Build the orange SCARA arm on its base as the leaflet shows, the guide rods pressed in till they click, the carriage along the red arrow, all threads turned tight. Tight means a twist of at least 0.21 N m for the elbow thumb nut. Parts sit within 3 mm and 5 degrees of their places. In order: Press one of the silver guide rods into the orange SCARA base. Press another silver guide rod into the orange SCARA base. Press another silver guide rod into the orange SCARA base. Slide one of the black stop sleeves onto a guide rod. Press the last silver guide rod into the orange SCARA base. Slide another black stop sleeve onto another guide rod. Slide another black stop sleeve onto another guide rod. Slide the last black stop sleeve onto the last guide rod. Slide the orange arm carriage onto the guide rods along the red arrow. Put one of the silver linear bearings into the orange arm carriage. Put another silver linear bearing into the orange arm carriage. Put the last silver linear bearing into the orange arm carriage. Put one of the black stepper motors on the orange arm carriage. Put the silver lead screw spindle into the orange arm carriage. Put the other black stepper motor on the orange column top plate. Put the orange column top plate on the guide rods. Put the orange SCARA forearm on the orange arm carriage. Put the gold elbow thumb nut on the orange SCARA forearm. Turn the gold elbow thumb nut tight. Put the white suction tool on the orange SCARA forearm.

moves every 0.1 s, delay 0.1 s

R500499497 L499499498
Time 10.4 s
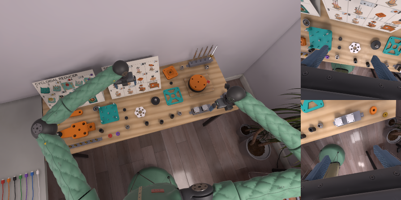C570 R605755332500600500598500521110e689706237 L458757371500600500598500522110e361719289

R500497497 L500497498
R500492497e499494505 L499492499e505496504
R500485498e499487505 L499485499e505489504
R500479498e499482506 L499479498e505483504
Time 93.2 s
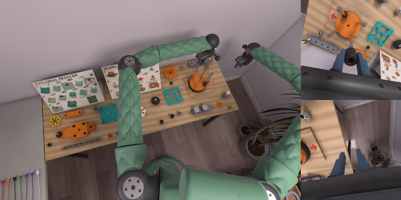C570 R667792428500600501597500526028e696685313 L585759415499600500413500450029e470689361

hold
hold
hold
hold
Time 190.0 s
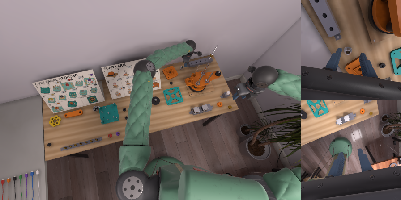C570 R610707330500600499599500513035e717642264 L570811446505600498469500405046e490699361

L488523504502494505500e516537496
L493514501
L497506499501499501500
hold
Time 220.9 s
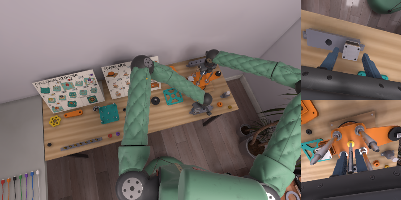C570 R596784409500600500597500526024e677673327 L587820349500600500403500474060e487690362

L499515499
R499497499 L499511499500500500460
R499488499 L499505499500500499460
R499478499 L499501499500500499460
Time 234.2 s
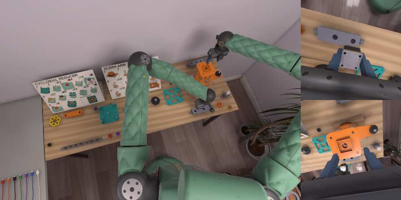C570 R605743412500600500597500523064e684655317 L590799352500600500403500474042e483677361

R539466513500505500540e507498493 L513448522
R539466514500506499540e505498495 L513450525
R539467513500506499524e504498495 L513451528
R540466513500506500500e503499497 L512452532
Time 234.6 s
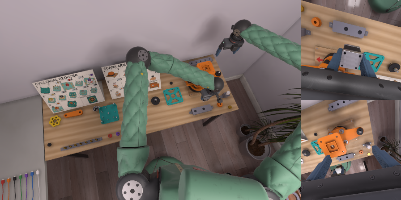C570 R621730418500600500599500515110e689652311 L596779363500600500403500474042e482667359

R541467513500506500500e501499498 L511456534
R540469513500506499500e499500501 L509457537
R541470513500506499500e497500503 L506461539
R541470513500506499500e496501504 L502463543
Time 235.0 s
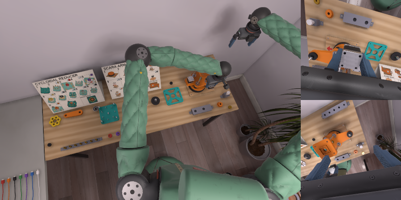C570 R639717424500600500600500506110e691649307 L600762379500600500403500474042e482661358

R541471513501506500500e495502506 L498466546
R539474513501506500500e494504508 L494470548
R534480511500505499500e492506510 L490479547
R523490507500503499500e491507512 L487493545
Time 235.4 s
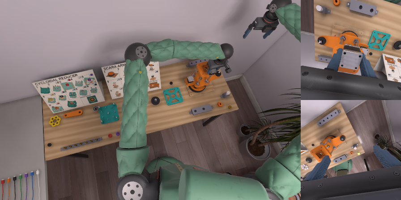C570 R656707430500600500600500498110e692648306 L598751399500600500403500474042e482660357

R513497503e492508512 L487505536
R505499500e492507512 L491513518
L496513504
L499507497
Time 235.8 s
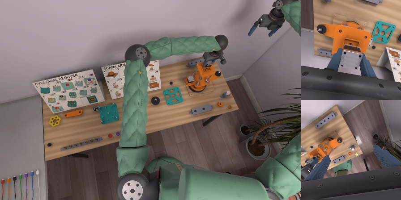C570 R660707431500600500600500497110e692648306 L595755409500600500403500474042e482665359

hold
hold
hold
hold
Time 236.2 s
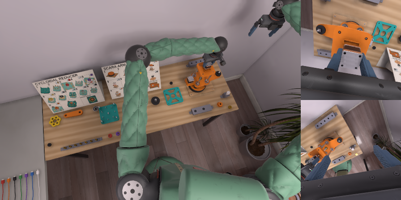C570 R660707431500600500600500497110e692648306 L595756409500600500403500474042e482665359

hold
R498498500 L498498499
R498498500
hold
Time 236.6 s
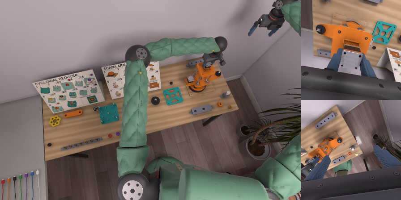C570 R660707431500600500600500497110e692648306 L595756409500600500403500474042e482665359

R498498498
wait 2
L499499499
L500501499
L501502499
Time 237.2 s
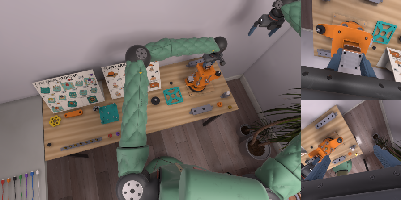C570 R660707431500600500600500497110e692648306 L595757409500600500403500474042e482666359

L500502499501501501500
L499503498
L499503498500500500500
L499503498
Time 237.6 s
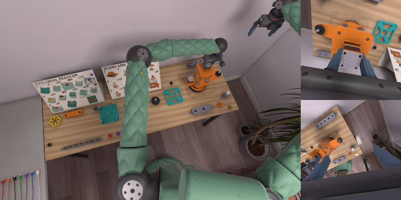C570 R660707431500600500600500497110e692648306 L595759409499600500403499475042e483666359

L499502499
L498503499
L498503499
L498503499
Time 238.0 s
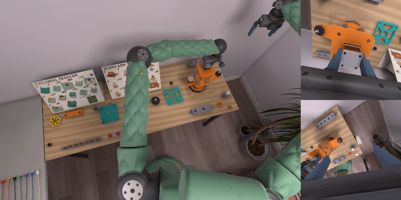C570 R660707431500600500600500497110e692648306 L596761408500600500403500474042e483668359

L499496499
hold
R498498498
L498498499
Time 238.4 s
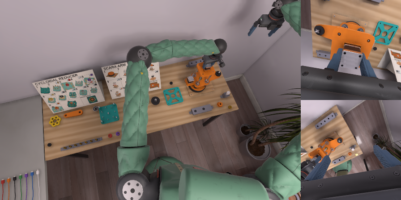C570 R660708431500600500600500497110e692649306 L596760409499600500403499474042e483667359

hold
hold
L498493499
L498490499
L499490499
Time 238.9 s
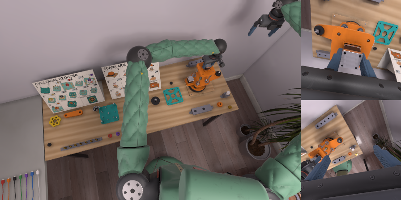C570 R660708431500600500600500497110e692649306 L595759409500600500403500474042e483667359

hold
L499497499
hold
hold
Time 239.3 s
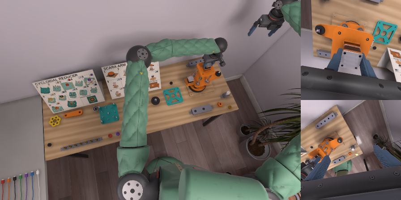C570 R660707431500600500600500497110e692649306 L595758409499600500403499474042e483666359

L499500498
L499501498500500501500
L499502498
L499502499
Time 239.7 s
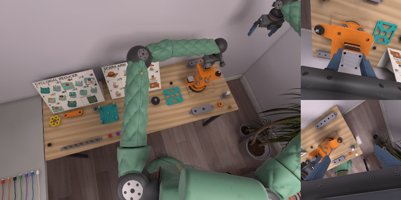C570 R660707431500600500600500497110e692649306 L596759409498600500403498474042e484667359

L499503499
L498503499
L498503499
L498503500
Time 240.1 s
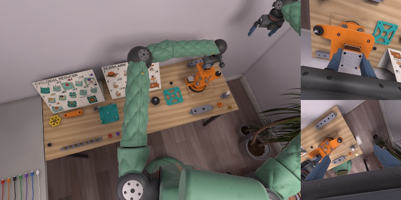C570 R660707431500600500600500497110e692649306 L596762408499600500403499474042e484668359

hold
hold
L499498499
hold
hold
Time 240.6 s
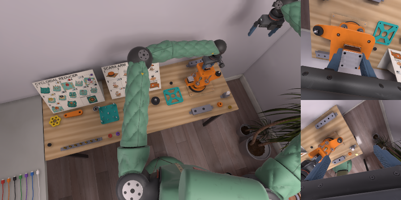C570 R660707431500600500600500497110e692649306 L596762408499600500403499474042e484669359

hold
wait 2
L498498500500500500514
hold
hold
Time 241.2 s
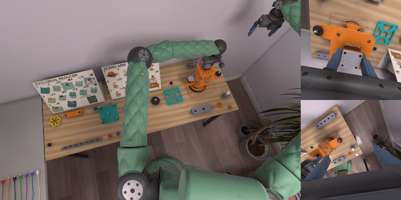C570 R660707431500600500600500497110e692649306 L595762409499600499403498474056e484669359

R498498498
L499494498
L499485498
L495474498500501500500
L488466496500502500500
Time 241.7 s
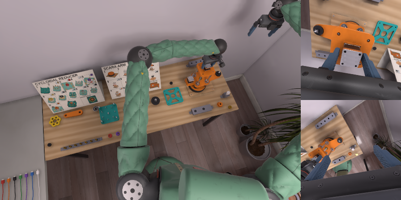C570 R660708431500600500600500497110e692649306 L595758409499600500403498475056e483666359

L475471492500504500500
L459485488500506500500
L446498486500507500500
L443505486500508500500
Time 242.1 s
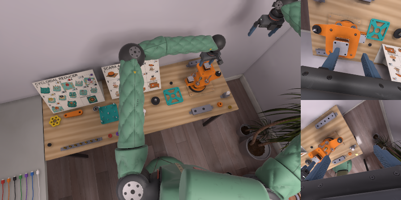C570 R660707431500600500600500497110e692648306 L583750405498600500402498481056e466660357

L444508486500509500500e457505495
L446509485500509500500
L445509484499509500500
L445510485499509500500
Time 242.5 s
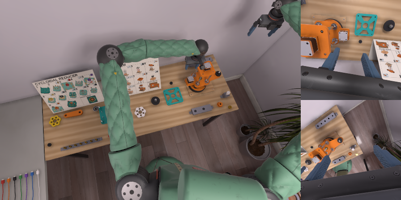C570 R659708431500600500600500497110e692649306 L560753399499600501400499494056e445660353

L444511485500510500500
L445511485500510500500e458509487
L444511485499510500500
L445510486500510500500
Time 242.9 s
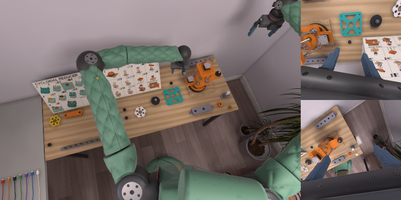C570 R659707431500600500600500497110e692649306 L537758394499600501400499508056e423662345

L445512485500510500500
L446511485500510501500e461511480
L445512485499510501500e461512478
L446512486500511500500e462511476
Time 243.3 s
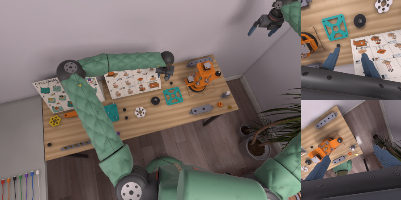C570 R659707431500600500600500497110e692649306 L514764388499600501403499523056e404666335

L446512485500511500500
L445512485500511500500
L444513485499511500500
L446513486500510500500e468513471
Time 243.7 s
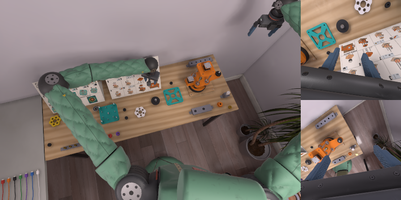C570 R659707431500600500600500497110e692649306 L492769382500600501408499538056e386671321

L446513485500510500500e469512469
L447512485500511500500e472512469
L447513485500511501500e471517467
L446513486500511501500e470528464
